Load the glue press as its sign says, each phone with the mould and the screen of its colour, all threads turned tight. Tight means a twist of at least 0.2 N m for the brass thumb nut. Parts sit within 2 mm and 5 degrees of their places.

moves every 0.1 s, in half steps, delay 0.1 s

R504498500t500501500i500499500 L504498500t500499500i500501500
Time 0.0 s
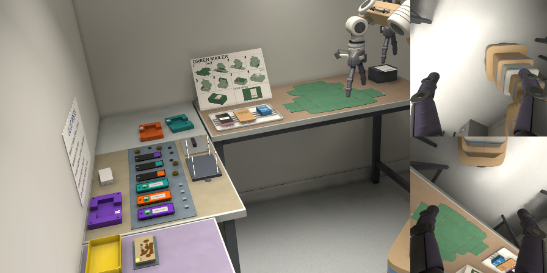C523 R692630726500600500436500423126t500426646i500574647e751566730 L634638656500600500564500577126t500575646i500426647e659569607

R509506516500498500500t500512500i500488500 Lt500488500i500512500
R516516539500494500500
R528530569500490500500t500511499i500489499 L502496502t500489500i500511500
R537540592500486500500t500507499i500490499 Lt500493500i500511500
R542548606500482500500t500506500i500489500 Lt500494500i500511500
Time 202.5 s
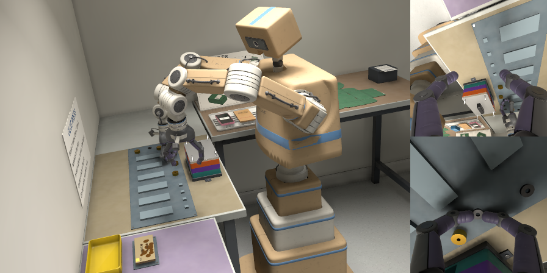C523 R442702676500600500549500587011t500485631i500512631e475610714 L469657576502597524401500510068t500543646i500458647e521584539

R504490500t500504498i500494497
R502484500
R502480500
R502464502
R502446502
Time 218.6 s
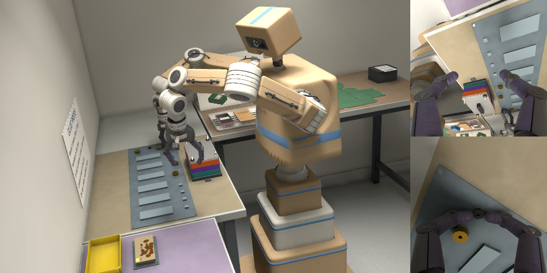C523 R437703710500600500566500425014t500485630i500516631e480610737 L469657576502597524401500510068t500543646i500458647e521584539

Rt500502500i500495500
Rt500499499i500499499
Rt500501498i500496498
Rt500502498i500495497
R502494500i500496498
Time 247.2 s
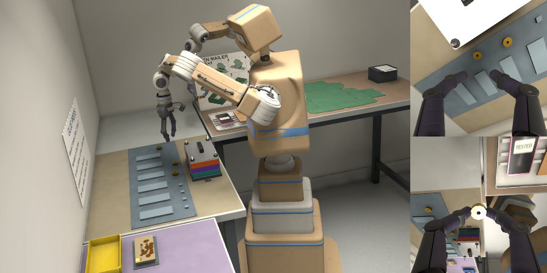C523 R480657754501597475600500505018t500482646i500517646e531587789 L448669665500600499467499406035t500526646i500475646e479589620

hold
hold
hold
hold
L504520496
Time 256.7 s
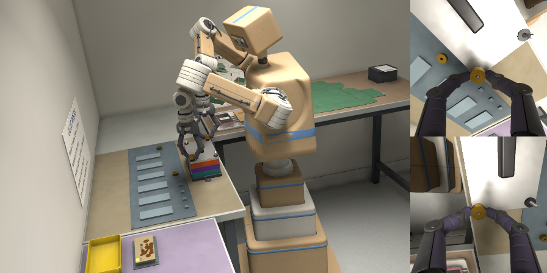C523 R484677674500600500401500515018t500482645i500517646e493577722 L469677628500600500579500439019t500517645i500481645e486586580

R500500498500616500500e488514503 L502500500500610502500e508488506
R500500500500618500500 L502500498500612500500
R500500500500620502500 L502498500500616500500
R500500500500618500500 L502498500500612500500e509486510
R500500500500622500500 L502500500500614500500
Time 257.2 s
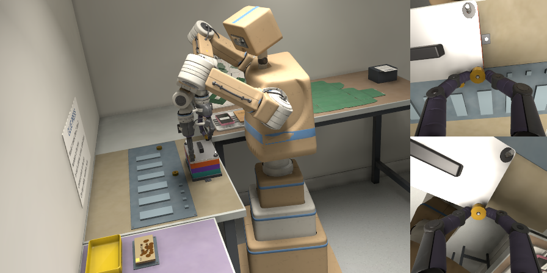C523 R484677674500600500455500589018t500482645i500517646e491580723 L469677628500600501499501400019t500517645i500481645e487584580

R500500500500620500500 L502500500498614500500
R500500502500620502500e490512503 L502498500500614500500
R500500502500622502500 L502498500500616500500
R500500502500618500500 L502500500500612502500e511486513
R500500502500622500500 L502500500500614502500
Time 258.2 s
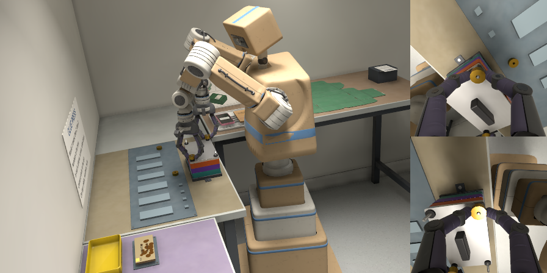C523 R484677674500600499599500488018t500482645i500517646e485587725 L469677629500600500412500548019t500517645i500481645e493577586

R502500502502620500500 L502498500500614500500e500498504
R502500502500622500500e502498498 L502500500500616500500
R504500502500622500500e504492498 L502500500500616502500e496504498
R504500502500622498500 L504498500500616502500
R502500500500620498500 L502498500500614500500
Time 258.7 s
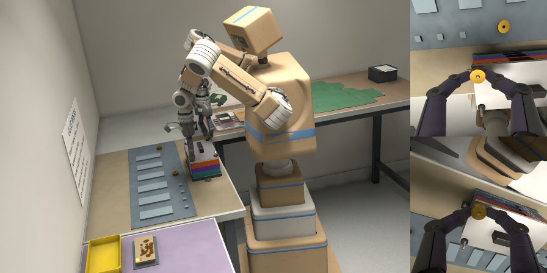C523 R484677674500600500528500404018t500482645i500517646e484589725 L469677629500600500507500600019t500517646i500481645e494575587

R504500500500622500500e502498498 L502500500500616500500e498504500
R504500500500618500500 L502498500500612502500
R504500500500608500500e498502500 L502498498500612502500e494506496
R502500500500594500500 L502500500500612500500
R502500500500558500500 L502500500500604500500
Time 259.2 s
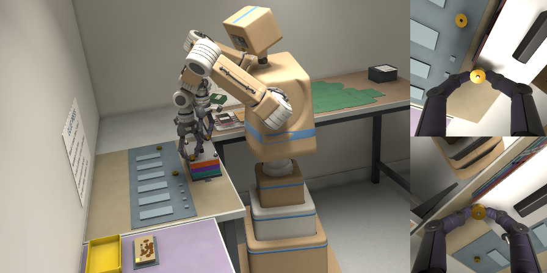C523 R484677674499600500440500420018t500482645i500517646e484589725 L469677628500600500584500554019t500517646i500481645e494575587

R504500500500524500500 L502498500500592500500
L502498500500556500500
hold
hold
hold
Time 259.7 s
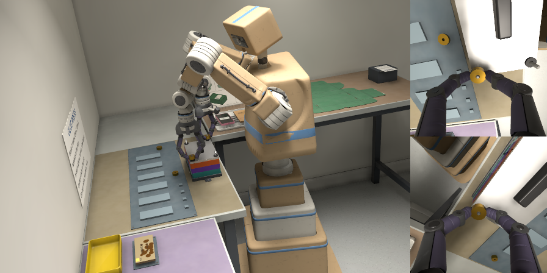C523 R484677674499600500427500432018t500482645i500517646e483590725 L469677628500600500600500504019t500517646i500481645e495574588

R502500500500498498500t500506498i500490497 L502500500500498500500t500494498i500508498
R502500500500494498500t500499500i500499500 L502500500500494500500t500501500i500501500
R502500500500482500500t500498500i500502500 L502498500500482500500t500502500i500498500
R504500500500464500500t500496500i500504500 L502498500500464500500t500503500i500497500
R504498500500430500500i500504500 L502498500500428500500
R502498502500398500500e508486500 L502498500500398500500
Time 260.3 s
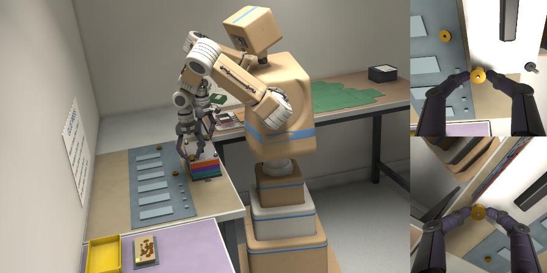C523 R484677674500600500442500419025t500479646i500520646e484589725 L469677628500600500597500523024t500520646i500479646e494575587

R502498502500382500500i500502500 L502498502500384500500t500503500
R502498500500378500500t500499500i500502500 L502498502500380500500
R502498500500378500500e510488497 L502498500500378500500e490514495
R500498500500380500500 L502498500498380500500t500501500i500499500
R502498502500380500500 L502498500498382500500i500499501
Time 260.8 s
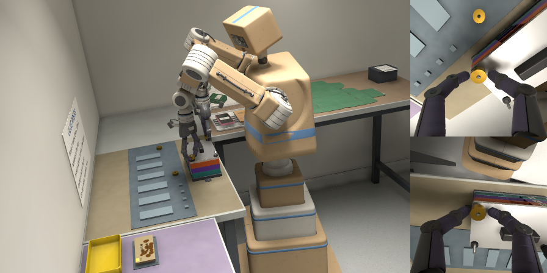C523 R484678674500600500542500409030t500477646i500523647e486586724 L469677628500600500528500596029t500523646i500478646e491579584

R502496502500376500500e510486499 L502498500500378500500
R502498502500378500500 L502498500500378500500
R502498500500380500500t500499500 L502498500500382500500
R502498500500380500500e510486495 L500498500500382500500e490512497
R502498500500378500500 L502498500500378500500
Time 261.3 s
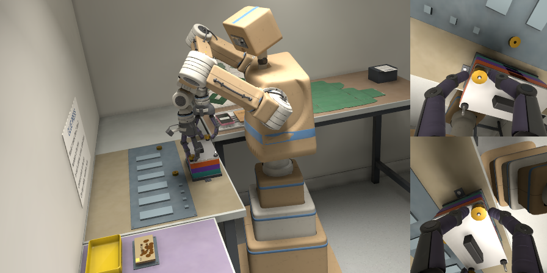C523 R484678674500600500600500497031t500476646i500523647e489582723 L469677628500600500428500569030t500524646i500477647e488583581

R502498500500380500500 L502498502500382500500
R502498500498378500500e512488497 L502498502500380500500
R502498502498378500500 L502498502498378500500
R502498502500380500500 L504498500498380500500
R502498502500380502500 L502498500500380500500e490514497
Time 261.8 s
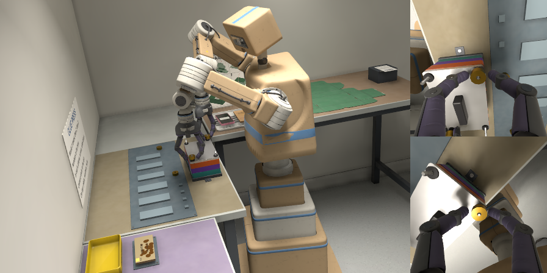C523 R484678674500600500548500588031t500476646i500524647e492579722 L469677628500600500405500468030t500524646i500477647e485587580

R502498500500380500500 L502498500500380500500
R502498500500378500500e514486491 L502498502500380500500
R502498500500380500500 L502498500500382500500
R502498502500380500500 L502498500500382500500e498504498
R502498502500380500500 L502498500500380500500e502494502
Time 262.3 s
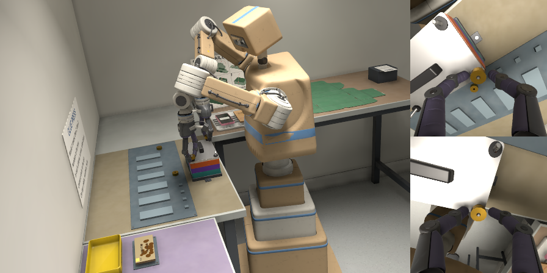C523 R484678674500600500444500583031t500476646i500524647e496575720 L469677628500600500485500401030t500524646i500477647e483590579

R502498500498380500500 L504498502500380500500
R502498500498380500500 L502498502500382500500
R502498502500388500500 L502498500500388500500e500500500
R502498502500404500500 L502498500500406500500e506490502
R504498500500442500500 L504496502500444500500
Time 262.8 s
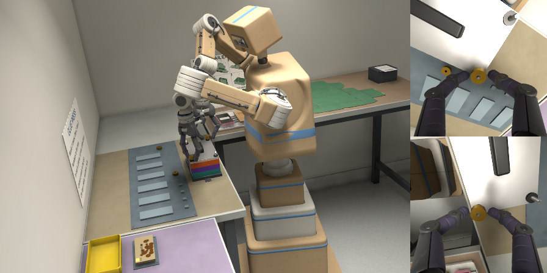C523 R484678674500600500400500493031t500476646i500524647e498572718 L469678628500600500577500437030t500524646i500477647e484590579

L502498502500478500500
R502496500500496500500
L502498500
R502498502
hold
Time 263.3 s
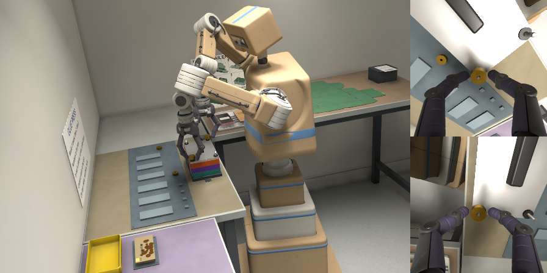C523 R484678674500600500403500475031t500476646i500524647e499572718 L469678628500600500587500451030t500524646i500477647e484590579

hold
R502498502500502500500t500504500i500495500 Lt500496500i500505500
R502498502500504500500 L500498500500502502500
R502498502500508500500t500504500 L500498500500506502500t500498500i500502499
R502498500500518500500i500496499 L502498500500518500500t500495498i500509497
R502498500500556500500t500508498i500488496e496504500 L504498502500558500500t500490496i500516494
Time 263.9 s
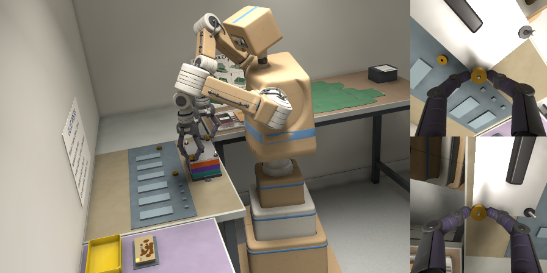C523 R484678674500600500402500482023t500480646i500519647e498573718 L469678628500600500584500445022t500520646i500481646e484590579

R502498502500596500500t500513495i500480492 L502496502500596500500t500487495i500520492
R502496502500620500500i500482493 L504496500500618500500t500488496i500518493e508484506
R502496502500624500500t500511496i500485494 L504496500500624500500
R502496502500624502500t500509497i500487495 L504496500500624500500t500490497i500516494
R502496500500620502500t500508498i500489497 L504496500500620500500t500492497i500515494e509488510
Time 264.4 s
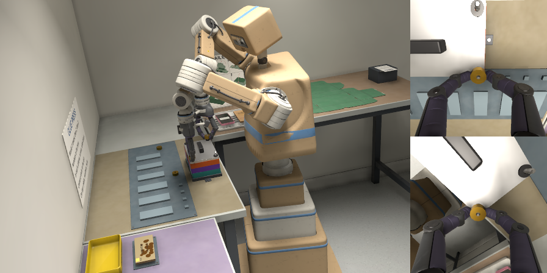C523 R484678674500600500432500573019t500481645i500517646e495575720 L469678628500600500499500400018t500518645i500483646e486586580

R502498500500622500500t500507498i500491497e488512505 L504496500498622500500i500514495
R502498500500624500500t500506498i500492497 L504498500498622500500t500493498i500512496
R502498500500624500500t500505498i500494498 L502498498500624500500t500494498
R502498500500622500500t500504499i500495499 L502498498500622500500i500511496e510486507
R500498500500622500500t500503499i500496499 L502496498500620500500t500494498i500510497
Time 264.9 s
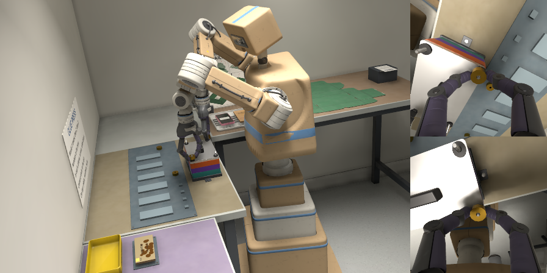C523 R484678674500600500535500593020t500481646i500517646e492579722 L469678629500600500410500456019t500518645i500482646e488582582

R500498502500622500500e490512505 L502496498500620500500t500495498
R502498500500622500500i500496499 L502498498500622502500i500509497
R502498500500624500500t500502499i500497499 L502498498500624502500t500496499e513484513
R502498500500622500500 L502498498500622502500
R502498500500624500500 L500496498500624500500
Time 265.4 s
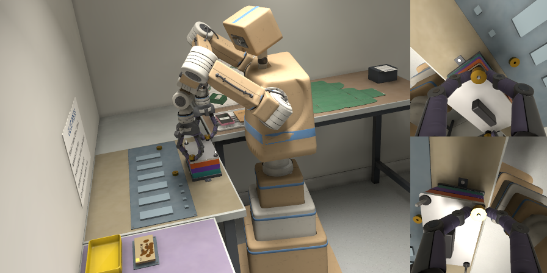C523 R484678674500600500599500511021t500481646i500519647e489582724 L469678628500600500420500560020t500519646i500482646e491578584

R502498500500624500500t500503499i500494498e490514503 L500498498500624500500
R502498500500622500500t500505499i500492498 L500498498500620502500i500508497
R502498500500622500500i500491497 L500498500500620502500i500507498
R500498500500624500500 L500498500500624502500e502496508
R500498500500624500500i500492498 L500498500500624500500
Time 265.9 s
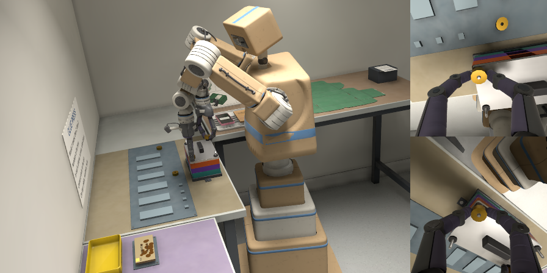C523 R484678674500600500553500415020t500482646i500519647e486586725 L469678628500600500518500598020t500519646i500482646e494576587

R500498500500622500500t500502499i500494498e492512502 L500498500500620500500e496504500
R500498500500622500500i500495498 L500498500500620502500t500496498i500506498
R500498502500620500500t500501500i500496499 L500498500500618502500
R500498502500610500500e492512502 L502498502500610500500t500496499i500505499
R500498502500594500500t500504499i500494498 L502496502500596500500t500494499i500507498
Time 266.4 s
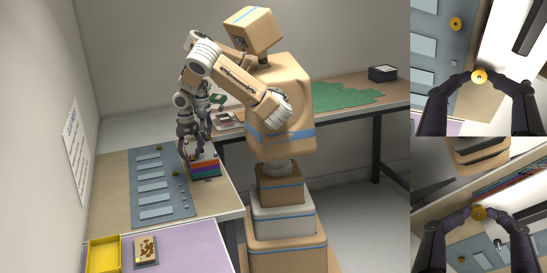C523 R484678674500600500450500413021t500481646i500519647e484589725 L469678628500600500595500531020t500520645i500483646e495575588

R502498502500560500500 L502496502500560500500t500493498i500509497
Rt500503499i500495499 L502498502500522500500
R502498502500504500500 Lt500494498i500508497
Lt500495499i500507498
Rt500502499i500497499 Lt500497499i500505499
R502498502500498502500t500501500i500499500 L502498500500498500500t500499500i500502500
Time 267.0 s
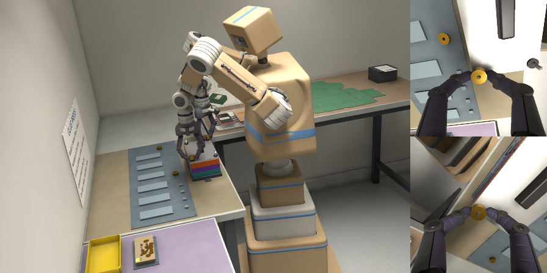C523 R484678674500600500429500429021t500481646i500519647e483590725 L469678628500600500600500505020t500519646i500483646e496574589

R502498502500494502500t500499500i500501500 L502498500500494500500t500501500i500499500
R502498502500480500500t500497500i500503500 L502498502500482500500t500503500i500497500
R502498500500462500500t500496500i500504500 L502498502500464500500t500504500i500496500
R502498500500430500500 L502498500500430500500
R504498500500400500500e508486498 L504498500500398500500i500497500
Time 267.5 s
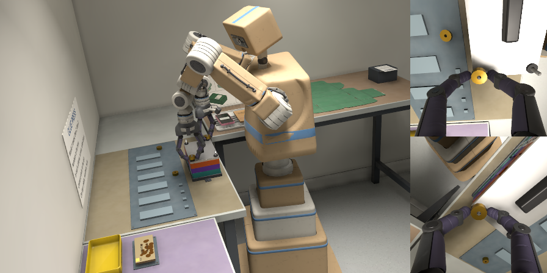C523 R484678674500600500445500416028t500477646i500522647e484590725 L469678628500600500597500525027t500523646i500479647e494575587

R504498500500386500500 L502498500500384500500
R502496500500380500500 L502498500500380500500e490512495
R502498500500378500500 L502498500500380500500i500499500
R502498502500378500500 L504496502500380500500
R502498502500382500500e512484497 L504496502500382500500
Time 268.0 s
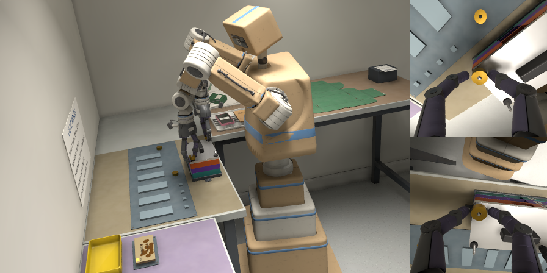C523 R484678674500600500536500407030t500476646i500523647e485587725 L469678628500600500536500593030t500524646i500477647e492577585

R502496500500380500500 L502498500500380500500
R502496500500380502500 L502498500500382500500
R502498500500378500500 L502498500500378500500
R502498500500382500500e510488495 L502498502500380500500e490514499
R502498502500378500500 L502498502500378498500
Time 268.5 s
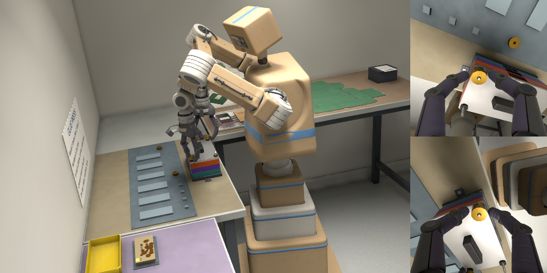C523 R484678674500600500599500487030t500476646i500523647e488583724 L469678628500600501436499576030t500524646i500477647e489582582

R502498502500378500500 L502498502500380498500
R502498500500382500500e510486493 L502498500500382500500
R502496500500380502500 L502498500498380500500
R502496502500380502500 L502496500500380500500e492512498
R502498502500380500500 L502498500500380500500
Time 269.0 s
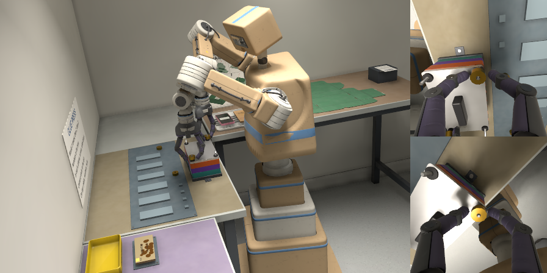C523 R484678674500600500557500582030t500476646i500523647e491579722 L469678628500600500402500478030t500524646i500477647e486585580

R502498500500378498500 L502498500500380500500
R502498500500380500500e512488493 L502498500500382500500
R502498500500380500500 L502498500500380500500
R504498502500380500500 L504496502500380500500e492512498
R502498502500380500500 L504498502500380500500e496506500
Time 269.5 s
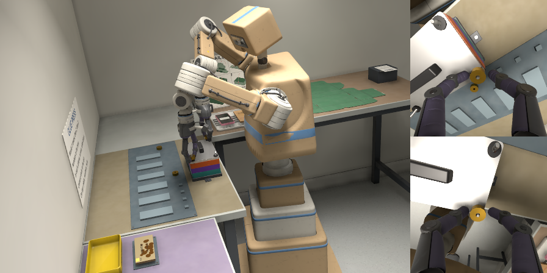C523 R484678674500600501444500583030t500476646i500523647e495575720 L469678628500600500484500401030t500524646i500477647e483590579

R502498502498380500500 L502498502500380500500e502496502
R502498500500382500500 L502498500500384500500
R502496500500392500500e513490489 L502496500500392500500
R502496500500406500500 L502498500500406500500
R502498500500440500500 L502498500500440500500
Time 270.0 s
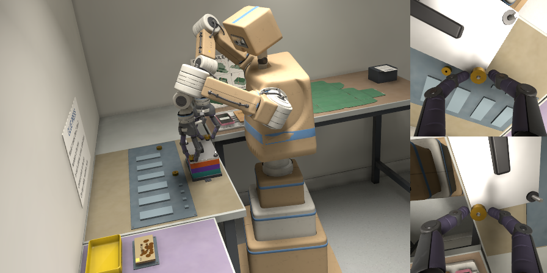C523 R484678674500600500400500503030t500476646i500523647e498573718 L469678628500600500571500429030t500524646i500477647e483591579

R502498502
hold
L502498502500500500500
Rt500505500i500495500 Lt500495500i500505500
Rt500507498i500489497 L502498502500502500500t500493498i500510497
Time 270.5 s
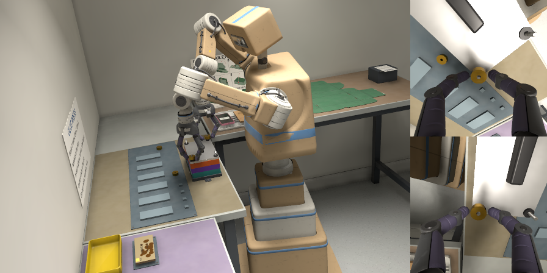C523 R484678674500600500403500477029t500477646i500523647e499572718 L469678628500600500587500451029t500523646i500477647e482592579

R502498500500502500500t500504500i500496500 L504498500500504500500t500496500i500504500
R502498500500508500500t500507498i500489496 L504496500500508500500t500492497i500511496
R502498500500518500500 L502496500500518500500t500488496i500516494
R502498502500556500500t500507498 L502498502500556500500t500490496e506488504
R502498502500598500500t500506498i500493498 L502498502500596500500i500515495
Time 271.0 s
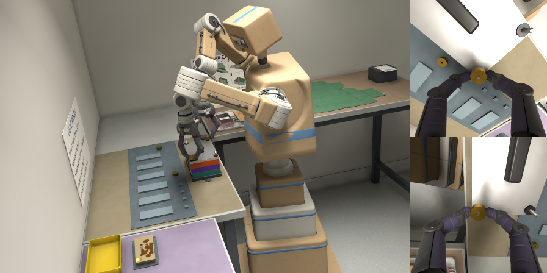C523 R484678674500600500400500495019t500481646i500517646e498573718 L469678628500600500576500435019t500518645i500482646e483591579

R502498502500620500500t500505498i500494498 L502496502500618500500t500491497i500513496
R502498500500622500500t500504499e486510509 L502496500500622500500t500492497i500512496
R502498500500624502500i500495499 L502496500500624500500
R502498500500624502500 L504498500500622500500t500493498i500511496e510482505
R502498500500622500500 L504498500500620500500t500494498i500510496
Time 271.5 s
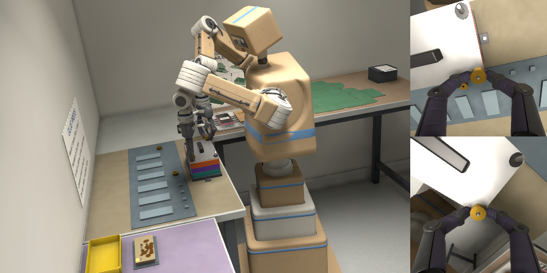C523 R484678674500600500451500587020t500481646i500518646e495576720 L469678628500600500477500403019t500518645i500482646e485587580

R500498502500620500500t500504499i500496499 L502496500500620500500i500510497
R500498502500620500500t500503499i500497499e488512507 L502498500500622500500i500509497
R500498502500622502500i500498499 L502498500500622502500t500495498
R502498500500622502500t500502499 L504496500500622502500e511484509
R502498502500622500500i500499499 L502498500500622500500i500508497
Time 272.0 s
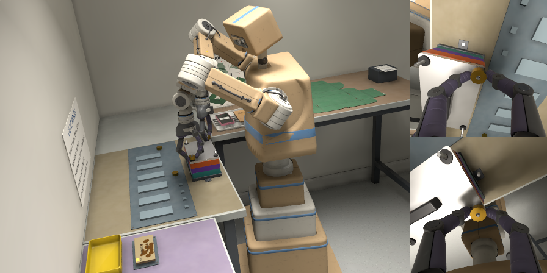C523 R484678674500600500555500584021t500480646i500518646e491579722 L469678628500600500403500476019t500518645i500482646e488583582

R502498502500624500500t500503499i500497499 L502498500500622500500
R502498500500624500500t500505499i500494499e488514503 L502496500500622500500i500509497e513484511
R502498500500620500500t500507498i500491498 L502496498500620502500t500494498i500511496
R502498500500620500500i500489497 L502498500500620502500t500493498
R502498500500620500500t500505498i500491497e488514503 L502498500500620500500i500511496
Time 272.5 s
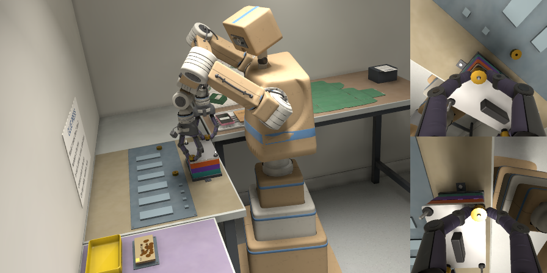C523 R484678674500600500599500487020t500481646i500519647e488583724 L469678628500600500436500576019t500518645i500482646e491579584

R502498500500620500500t500503499i500494498 L500496500500620500500
R502498500500622500500t500502499i500495498 L502496500500622502500e515484513
R500498500500622500500i500496499 L502498500500620502500
R500498500500622500500e492512504 L502498500500620500500i500510497e504496506
R500498500500622500500t500503499i500493498 L500498500500622500500
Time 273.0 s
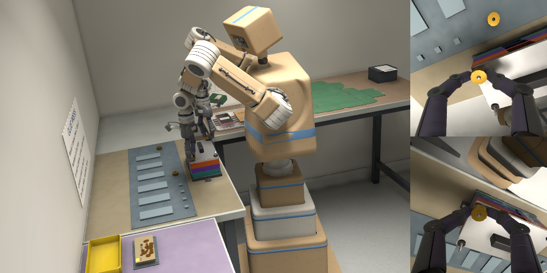C523 R484678674500600500533500406021t500481646i500519647e485587724 L469678628500600500538500592019t500518646i500482646e494576587

R502498500500622500500t500504499i500492497 L500498500500622500500e498502500
R502498502500620500500 L502496500500620500500t500494498i500508497e496504498
R500498502500612500500i500493498 L502498500500612500500
R500498502500600502500 L502498500500598500500t500495499i500507498
R502498502500560502500 L502496502500558500500
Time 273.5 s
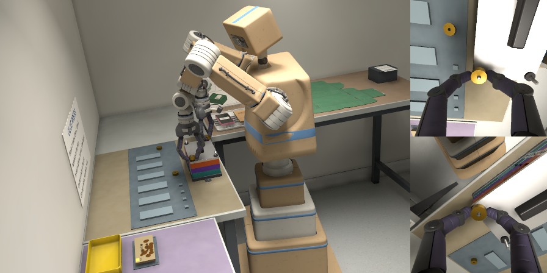C523 R484678674500600500443500418021t500481646i500519646e484590725 L469678628500600500597500523019t500519646i500483646e494576587

R502498502500522500500 L502496502500522500500
L502498500i500507498
Rt500503499i500494498 Lt500496498i500505498
Lt500497499i500504499
Lt500498499i500503499
Lt500497499i500505499
hold
Lt500495499i500507498
hold
Li500506498
Lt500496499i500505499
Rt500502499i500497499 L500498500t500498499i500503499
R502498502500496500500t500499500i500499500 L500498500500498500500t500500499i500501500
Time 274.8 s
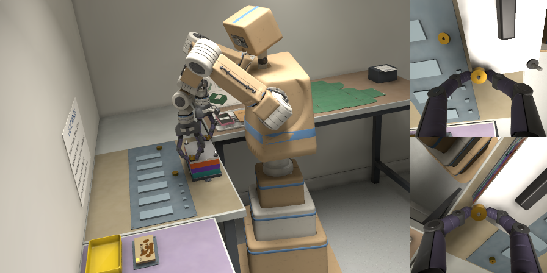C523 R484678674500600500429500429021t500481646i500519647e483591725 L469678628500600500600500506020t500519646i500482646e494575588

R502498502500486500500t500498500i500502500 L502498500500488500500t500502500i500498500
R502498502500474500500t500496500i500504500e504492500 L502498500500474500500t500504500i500495500
R502498502500448502500 L502498500500448500500
R502498500500412502500 L502498500500414500500i500497500
R502498500500388500500t500499500 L504498502500390500500t500501500
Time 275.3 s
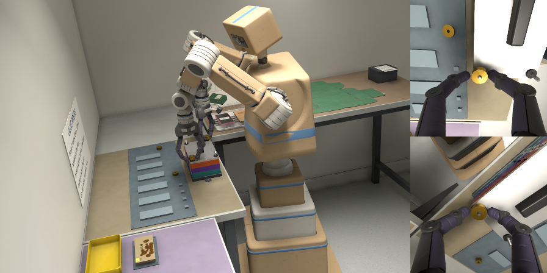C523 R484678674500600500462500408029t500477646i500523647e484589725 L469678628500600500590499543029t500523646i500478646e493577586

R502498500500382500500i500501500e510486497 L502498500500382500500i500499500
R502498502500378500500 L502498500500378500500
R504496500500380500500 L504496502500380500500e490512497
R504496500500382500500 L504496502500382500500
R502498500500378500500 L502498500498380500500
